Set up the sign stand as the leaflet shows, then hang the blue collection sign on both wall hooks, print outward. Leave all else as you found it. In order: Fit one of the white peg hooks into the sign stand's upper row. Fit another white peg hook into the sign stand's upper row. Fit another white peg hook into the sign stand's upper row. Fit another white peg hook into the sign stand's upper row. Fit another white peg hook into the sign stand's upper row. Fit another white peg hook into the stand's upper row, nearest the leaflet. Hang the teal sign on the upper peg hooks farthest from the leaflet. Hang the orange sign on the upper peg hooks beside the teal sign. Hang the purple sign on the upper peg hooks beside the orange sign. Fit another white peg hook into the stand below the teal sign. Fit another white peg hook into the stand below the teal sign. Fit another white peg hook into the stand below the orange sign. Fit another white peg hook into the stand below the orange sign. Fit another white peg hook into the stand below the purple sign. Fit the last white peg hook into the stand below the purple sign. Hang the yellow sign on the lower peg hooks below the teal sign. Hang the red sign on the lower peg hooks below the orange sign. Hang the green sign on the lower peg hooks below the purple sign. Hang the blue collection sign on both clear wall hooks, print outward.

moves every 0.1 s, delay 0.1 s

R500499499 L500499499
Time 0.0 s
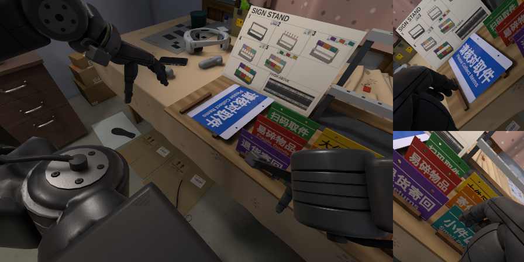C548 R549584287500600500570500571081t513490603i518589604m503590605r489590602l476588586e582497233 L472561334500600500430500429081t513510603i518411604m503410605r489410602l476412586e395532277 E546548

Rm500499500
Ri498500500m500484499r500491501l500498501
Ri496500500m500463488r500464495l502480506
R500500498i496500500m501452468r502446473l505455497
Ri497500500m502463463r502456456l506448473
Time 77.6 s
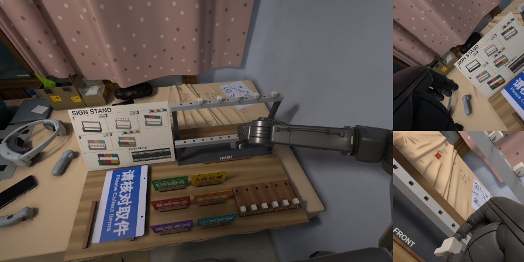C550 R542641355511599502484500599007t513525605i513553606m506537553r491535547l482535543e606571295 L399560267500600500516500401081t513510603i518411604m503410605r489410602l476412586e400531170 E492550

R443467520e458495533
R444467520e456493531
R444467521e453492529
R443467521e449489527
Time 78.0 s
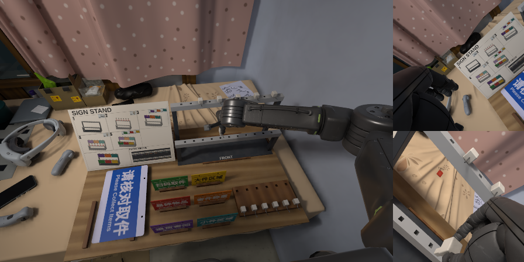C550 R524631361511599501484500599007t513525605i513553606m506537553r491535547l482535543e591569307 L399560266500600500516500401081t513510603i518411604m503410605r489410602l476412586e400531170 E492550

R443467520e447480525
R444467520e446471522
R445467521e444469518
R447469526e440478513
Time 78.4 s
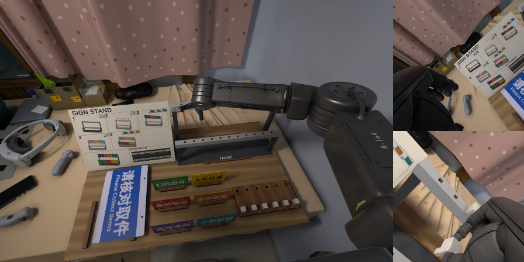C550 R501618369511599501484501599007t513525605i513553606m506537553r491535547l482535543e573563316 L399560266500600500516500401081t513510603i518411604m503410605r489410602l476412586e400531170 E492550

R452473531e441487507
R465483538e446497502
R479495542e452503498
R492506534e466510496
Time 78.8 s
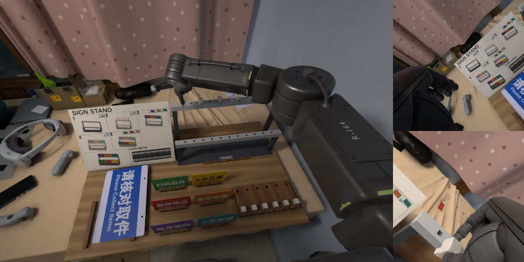C550 R485610381511599501484501599007t513525605i513553606m506537553r491535547l482535543e552557319 L399560266500600500516500401081t513510603i518411604m503410605r489410602l476412586e401531170 E492550

R499512521
R502510509
hold
hold
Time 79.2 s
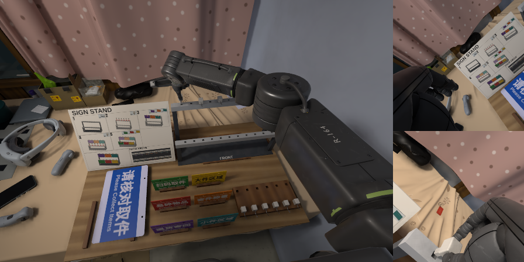C550 R483613388511599501484501599007t513525605i513553606m506537553r491535547l482535543e543559317 L399560266500600500516500401081t513510603i518411604m503410605r489410602l476412586e401531170 E492550

hold
hold
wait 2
R503500499
R503500498
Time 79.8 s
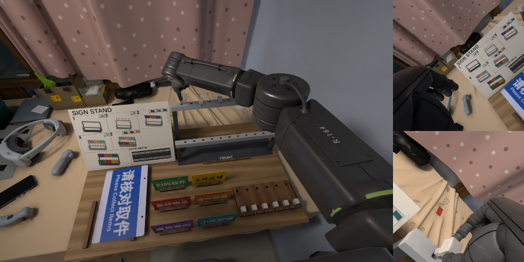C550 R483613388511599502484500599007t513525605i513553606m506537553r491535547l482535543e543560317 L399560266500600500516500401081t513510603i518411604m503410605r489410602l476412586e401531170 E492550

hold
hold
R502499499
hold
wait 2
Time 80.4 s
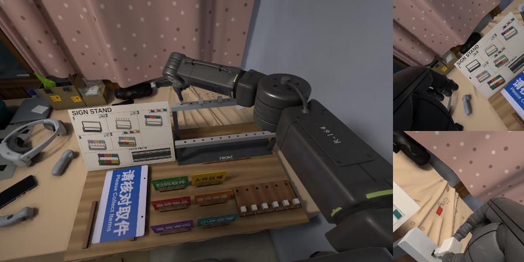C550 R484613388511599502484500599007t513525605i513553606m506537553r491535547l482535543e543560318 L399560266500600500516500401081t513510603i518411604m503410605r489410602l476412586e401531170 E492550

R502501498
R503502498
R503503498
R502503499
R501503499
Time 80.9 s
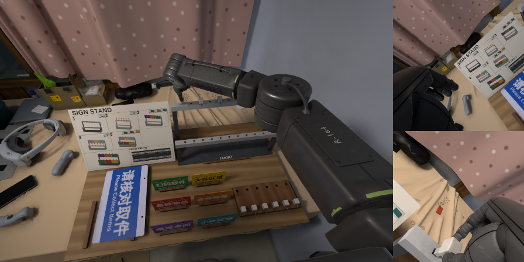C550 R484614388510599502484500599007t513525605i513553606m506537553r491535547l482535543e544560318 L399560266500600500516500401081t513510603i518411604m503410605r489410602l476412586e401531170 E492550

R501503499
hold
hold
hold
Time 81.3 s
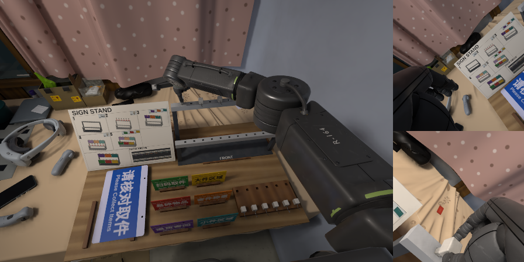C550 R484615388511599502484500599007t513525605i513553606m506537553r491535547l482535543e543561317 L399560266500600500516500401081t513510603i518411604m503410605r489410602l476412586e401531170 E492550

R501503499
R501507499
R501510498
R501510498t502510497i501490497r500501500
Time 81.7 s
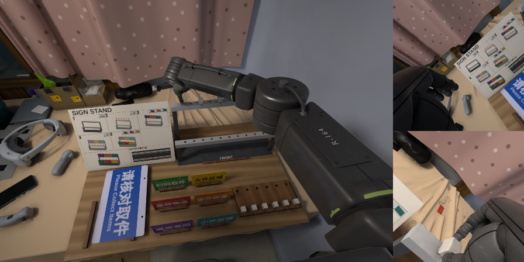C550 R484617388511599502484500599007t513525605i513553606m506537553r491535547l482535543e543562317 L399560266500600500516500401081t513510603i518411604m503410605r489410602l476412586e401531170 E492550

Rt500504499i500497499
R502503499t500499500i500501500r500499500
Ri500501500r500499500
Rt500498500i500501500
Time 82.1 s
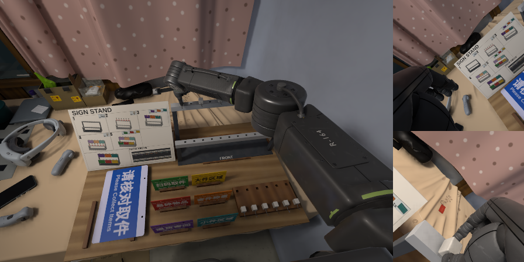C550 R484619388510599502484500599009t513524605i513555606m506537553r491535547l482535543e543563317 L399560266500600500516500401081t513510603i518411604m503410605r489410602l476412586e401531170 E492550

Rt500498500i500502500
Rt500494500i500505500m500500501r500500501l500500501
Rt500493500i500507500m500499505r500500503l501498502
R501499499t500495500i500505500m500500505r500501504l500499504
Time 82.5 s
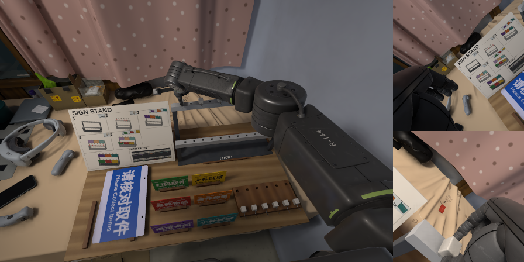C550 R484620388511599502484500599015t513520605i513558606m506537553r491535547l482535543e543563317 L399560266500600500516500401081t513510603i518411604m503410605r489410602l476412586e401531170 E492550

Rm500500505r500499505l500499503
Rm500500505
Rr500500502l500500503
R501498499t500501500r500500502
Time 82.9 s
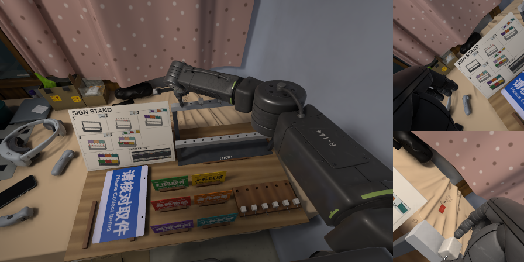C550 R484620388511599502484500599020t513517605i513562606m506537560r492534553l482533547e543563317 L399560266500600500516500401081t513510603i518411604m503410605r489410602l476412586e401531170 E492550

R501493499m500500502
R502486497r500500502
R503478491l501500501
R504474483r500500501
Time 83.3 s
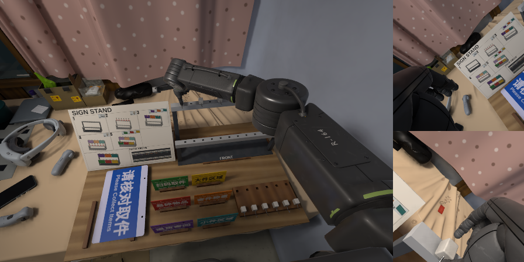C550 R484617387511599502484500599019t513518605i513562606m506537562r492534555l482533549e543562317 L399560266500600500516500401081t513510603i518411604m503410605r489410602l476412586e401531170 E492550

R505480472
R507489464l500499501e528490502
R506496466e523489501
R505499473e514487501
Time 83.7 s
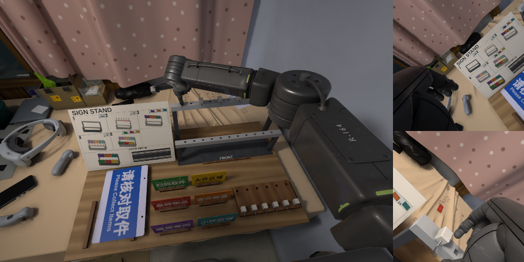C550 R486610378510599503484499599019t513518605i513562606m506537563r492534555l482533550e551559319 L399559266500600500516500401081t513510603i518411604m503410605r489410602l476412586e401531170 E492550

R503499484e505490501
hold
hold
hold
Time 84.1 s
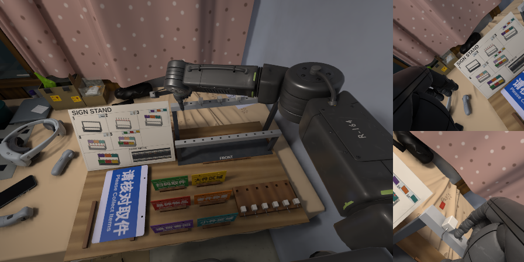C550 R486610373510599502484499599019t513518605i513562606m506537563r492534555l482532550e555555319 L399559266500600500516500401081t513510603i518411604m503410605r489410602l476412586e401531170 E492550

hold
Rt500499500i500501500
Rt500493501i501508501m499501510
Rt500483501i504518501m498509527
Rt500476499i506522499m499533539
Rt500478497i505519497m500550532
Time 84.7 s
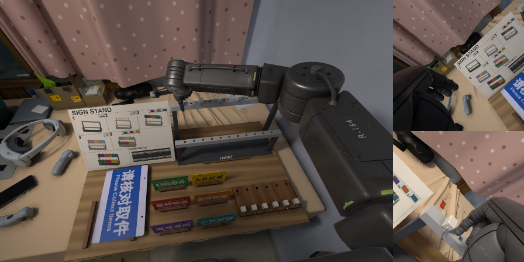C550 R486610373511599502484500599030t513511606i514570607m505537574r492534555l482532550e555555319 L399559266500600500516500401081t513510603i518411604m503410605r489410602l476412586e401531170 E492550

Ri504510497m501540516
Rm501524502
Rm501510499
Rt500499500
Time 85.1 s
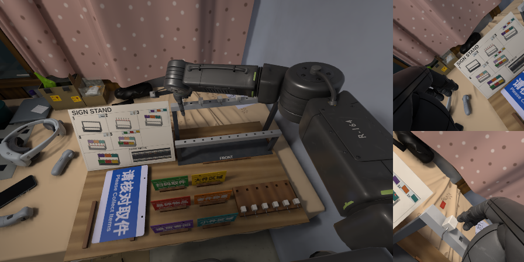C550 R486610373511599502484500599081t513491603i519587605m505582606r492534555l482532550e555555319 L399559266500600500516500401081t513510603i518411604m503410605r489410602l476412586e401531170 E492550

hold
R503501497t500510502i500498500m500494501
R505504491499500501500t500516501i500492500m500487500
R509510481499500502500t500513501i500491500e515501499
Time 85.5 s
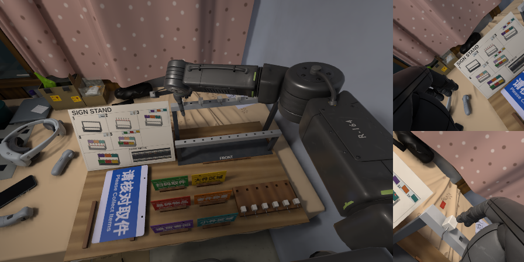C550 R486611373511599502484500599081t512491604i520585606m505588605r492534555l482532550e555555319 L399559266500600500516500401081t513510603i518411604m503410605r489410602l476412586e401531170 E492550

R514517469498500503500t500511500m500489500e523497498
R519523459497500504500t500511500i501493499m500488500e528500497
R522527451496500505500t500513500i500491499m500488500e532506495
R523530447496501506500t500512500i500490500m500488500
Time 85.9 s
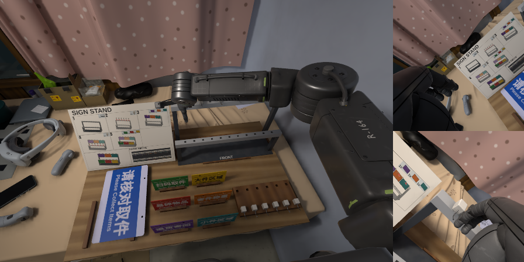C550 R491616364507600500484501599054t513507605i520575606m505573605r492534555l482532550e563555318 L399560266500600500516500401081t513510603i518411604m503410605r489410602l476412586e401531170 E492550

R524531445496501506500t500510500i500488500m500488500
R524532445496501506500t500505500i500488500m500495500
R524532444495500506500t500503500i500494500m500495500e532520487
R524532444495500506500t500500499i500499500m500499500e530519486
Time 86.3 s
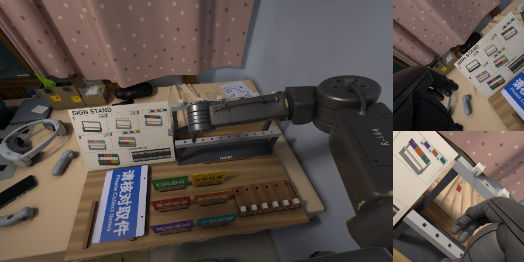C550 R498627346500600496485504599027t512520605i520560606m505559605r492534555l482532550e575561316 L399560266500600500516500401081t513510603i518411604m503410605r489410602l476412586e400531170 E492550

R524531444496500506500t500505498i500498499m500496499l500500499e527519485
R524532445496500506500t500500499i500499500m500499500
R524532445496500505500t500504499i500497499m500498499
R524532445495500505500t501507499i500496499m500497499r500500498l501501498
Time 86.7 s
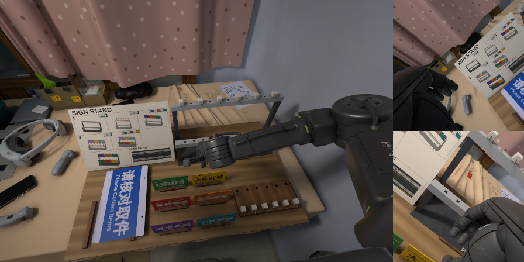C550 R506638326493599492485507599021t513523603i520557605m505556605r492534555l482532550e585568310 L399560266500600500516500401081t513510603i518411604m503410605r489410602l476412586e400531170 E492550

R523531445496501506500t501510498i499495499m500495498
R523531446496501506500r500500497l501501498
R521530450496501506500t499494502i500503501m500502501r500500502l500500502
R519530456496500506500t499492502i501503501r500500502l500500501
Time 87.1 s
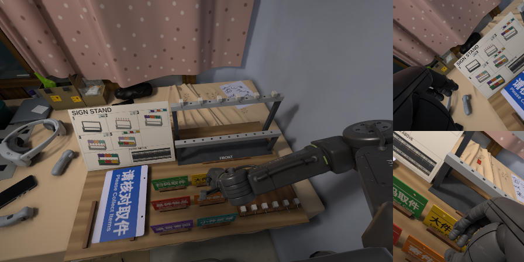C550 R514648310487598487485511598010t513530602i519553604m505553604r492534554l482533548e595577302 L399560267500600500516500401081t513510603i518411604m503410605r489410602l476412586e400531170 E492550

R514531466
R510531477t500497501l500500501
R505528487e497514494
R503522495
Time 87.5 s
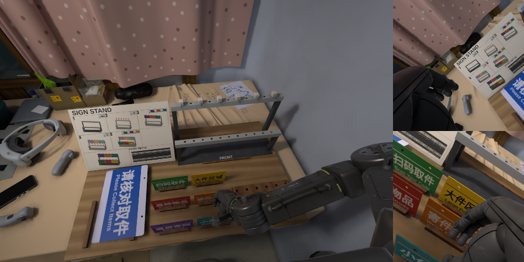C550 R520660295481597483484514598020t512523604i520555605m505555605r492534555l482533549e600585294 L399559267500600500516500401081t513510603i518411604m503410605r489410602l476412586e400531171 E492550

R501513498
hold
hold
hold
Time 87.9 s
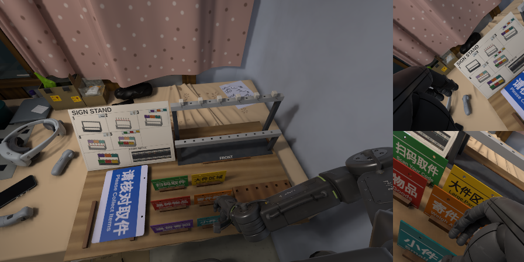C550 R521666293481597483484514598020t513523605i520555605m505555605r492534555l482533550e599587293 L399559267500600500516500401081t513510603i518411604m503410605r489410602l476412586e400531170 E492550

hold
hold
R500500500
hold
R500500500
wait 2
R500506500
R500512500
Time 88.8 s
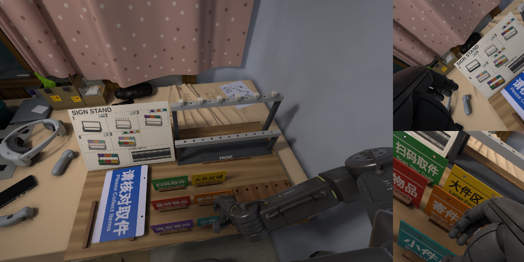C550 R520666294481597483484514598020t513523605i520555605m505555605r492534555l482533550e599587294 L399559267500600500516500401081t513510603i518411604m503410605r489410602l476412586e400531171 E492550

R500516500
R501516500
R501511499
R501506499
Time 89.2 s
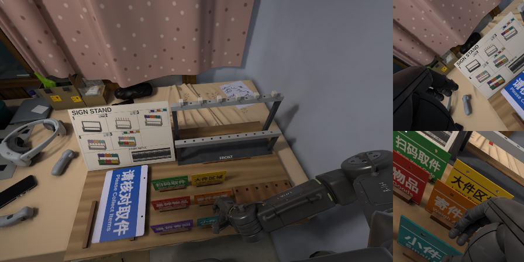C550 R520671294481597483484514598020t513523605i520555605m505555605r492534555l482533550e597590293 L399559267500600500516500401081t513510603i518411604m503410605r489410602l476412586e400531171 E492550

hold
Rt500504500i500498500m500498500
Rt500506500i500496500m500496500
Rt500506500i500496500
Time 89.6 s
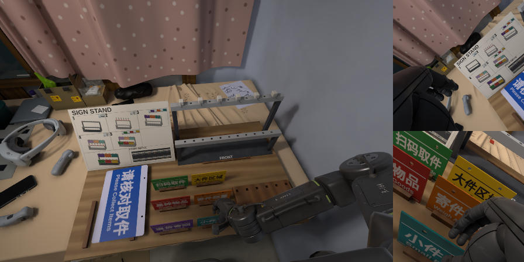C550 R520673294481597483484514598019t513523605i520555605m505555605r492534555l482533550e597590293 L399559267500600500516500401081t513510603i518411604m503410605r489410602l476412586e400531171 E492550

Rt500505500i500495500m500496500
Rt500505500i500495500m500496500
Rt500505500i500495500m500496500
Rt500505500i500495500m500496500
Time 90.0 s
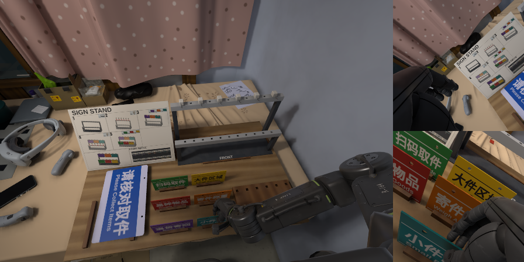C550 R520673294481597483484514598007t513530605i520550605m505550605r492534555l482533550e597590293 L399559267500600500516500401081t513510603i518411604m503410605r489410602l476412586e400531171 E492550

Rt500505500i500495500m500496500
R500498499i500495500m500496500
R500492499t500501499i500500499m500495500
R500485500t500507498i499497499m500499499e503491504
